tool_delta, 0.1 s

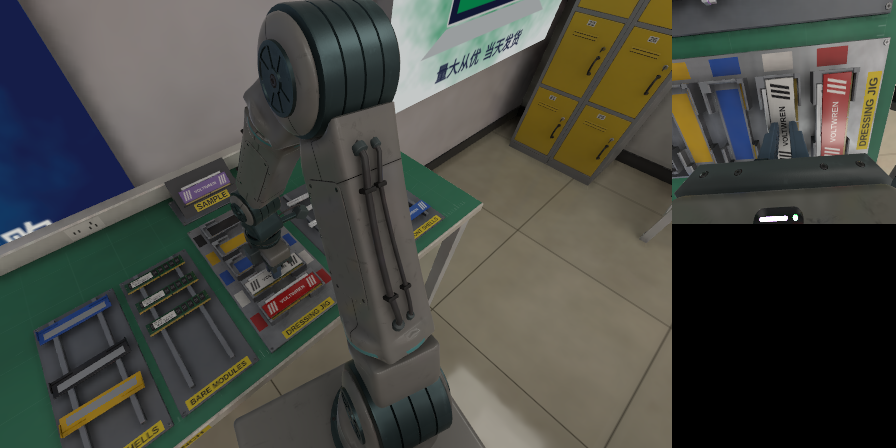R -143 642 418, 0 100 0, 64 0 -77, 14. Base. Camera 675, 0 76 66, 100 0 0

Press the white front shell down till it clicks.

R501501510500500500500 B500500500
